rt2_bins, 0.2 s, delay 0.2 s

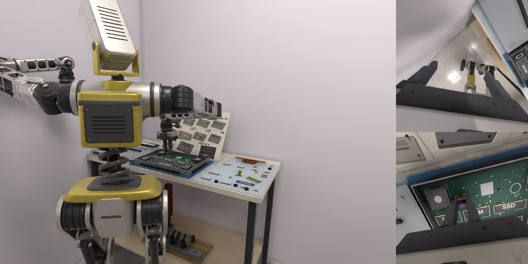R 467 -182 46, 3 -6 -100, -59 -80 3, 21. L 371 290 294, 0 0 -100, 0 -100 0, 110. Base. Camera -816 -156 427, 97 -15 -20, -15 -99 3

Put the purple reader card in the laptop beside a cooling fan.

0 127 128 124 128 128 128 230 128 128 128 128 128 128 0 128 128 128
